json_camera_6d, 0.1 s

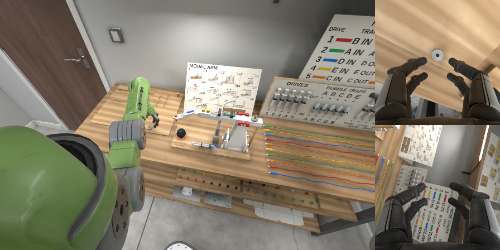R 536 -113 455, -26 -46 85, -22 -83 -51, 46, tips 18 -31 146, 18 31 146, -18 31 146, -18 -31 146. L -215 -2 936, 0 66 75, 96 -21 18, 42, tips 18 29 147, 18 -29 147, -18 -29 147, -18 29 147. Base. Head 29 49. Camera 763, 0 -66 -75
{"right": {"position": [0.536, -0.113, 0.455], "rotation": [-0.940, 0.320, -0.117, -0.218, -0.830, -0.513], "gripper": 0.046, "thumb": [0.018, -0.031, 0.146], "index": [0.018, 0.031, 0.146], "middle": [-0.018, 0.031, 0.146], "ring": [-0.018, -0.031, 0.146]}, "left": {"position": [-0.215, -0.002, 0.936], "rotation": [-0.281, -0.720, 0.635, 0.960, -0.214, 0.182], "gripper": 0.042, "thumb": [0.018, 0.029, 0.147], "index": [0.018, -0.029, 0.147], "middle": [-0.018, -0.029, 0.147], "ring": [-0.018, 0.029, 0.147]}, "base": [0.000, 0.000, 0.000], "head": [0.501, 0.848]}

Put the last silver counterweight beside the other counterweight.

{"right": {"position": [0.536, -0.113, 0.455], "rotation": [-0.940, 0.320, -0.117, -0.218, -0.830, -0.513], "gripper": 0.046, "thumb": [0.018, -0.031, 0.146], "index": [0.018, 0.032, 0.146], "middle": [-0.018, 0.030, 0.147], "ring": [-0.018, -0.030, 0.147]}, "left": {"position": [-0.215, 0.015, 0.956], "rotation": [-0.279, -0.720, 0.635, 0.960, -0.213, 0.181], "gripper": 0.042, "thumb": [0.018, 0.028, 0.147], "index": [0.018, -0.029, 0.147], "middle": [-0.018, -0.029, 0.147], "ring": [-0.018, 0.029, 0.147]}, "base": [0.000, 0.000, 0.000], "head": [0.503, 0.848]}
